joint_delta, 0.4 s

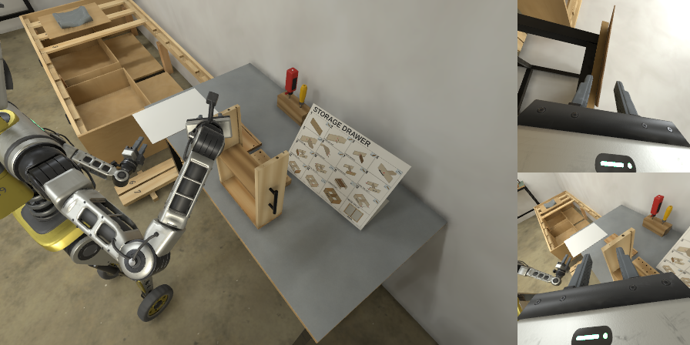R joints -7 77 38 105 -61 70 147, 431 -369 432, 62 64 -46, 72 -70 0, 45. L joints 15 13 -78 71 111 93 27, 420 136 3, 90 44 1, -1 -1 100, 40. Torso joints 479. Base. Camera 29 -857 1001, 47 37 -80, 61 -79 0

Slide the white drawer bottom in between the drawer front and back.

R500499500500500500500500 L510499502491511489507500 B500500500
